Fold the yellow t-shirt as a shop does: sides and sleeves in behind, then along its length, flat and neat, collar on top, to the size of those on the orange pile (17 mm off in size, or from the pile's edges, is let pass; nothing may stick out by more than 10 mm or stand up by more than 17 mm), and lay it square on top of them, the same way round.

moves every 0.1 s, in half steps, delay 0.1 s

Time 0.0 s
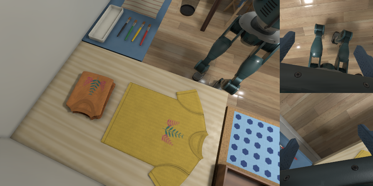C567 R598604405500600500575500434110e589566478 L656597338500600500426500567110e730557334

hold
E491510
E469536
E441567
E421590
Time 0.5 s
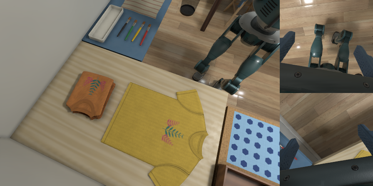C567 R598604405500600500575500434110e589566478 L656597338500600500426500567110e730557334

E417594
E434576
hold
hold
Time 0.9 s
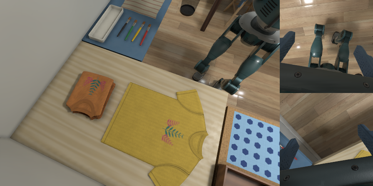C567 R598604405500600500575500434110e589566478 L656597338500600500426500567110e730557334

hold
hold
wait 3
E497493
E485470
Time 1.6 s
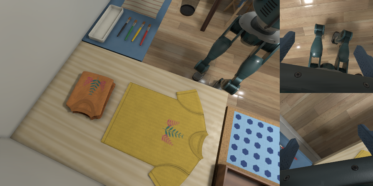C567 R598604405500600500575500434110e589566478 L656597338500600500426500567110e730557334

E469438
E454408
E446392
E448396
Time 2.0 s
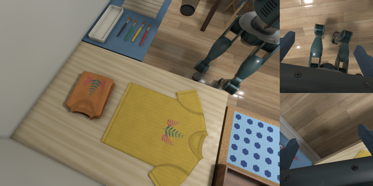C567 R598604405500600500575500434110e589566478 L656597338500600500426500567110e730557334

E461421
hold
hold
hold
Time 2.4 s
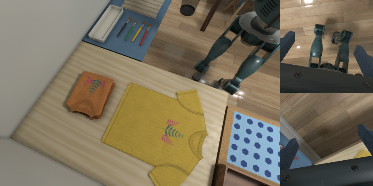C567 R598604405500600500575500434110e589566478 L656597338500600500426500567110e730557334

hold
hold
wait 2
B501499501
B504497502
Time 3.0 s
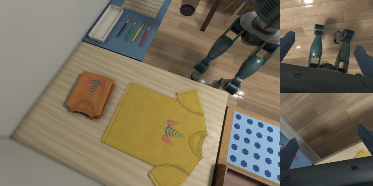C567 R598604405500600500575500434110e589566478 L656597338500600500426500567110e730557334

B509492505
B515488508
B520483512
B525480514
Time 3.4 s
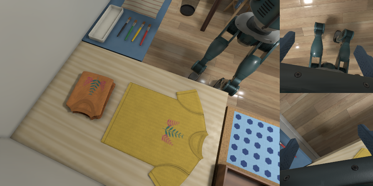C567 R593604403500600499576500435110e584566476 L652597337500600500425500566110e727557334

B529476516
B534473519
B537470521
B540468523
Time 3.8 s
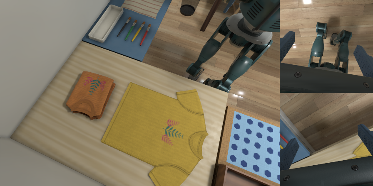C567 R578604394500600500580500440110e567566468 L641597331500600500421500562110e716557333

B542466524
B544465525
B546464526
B547463526
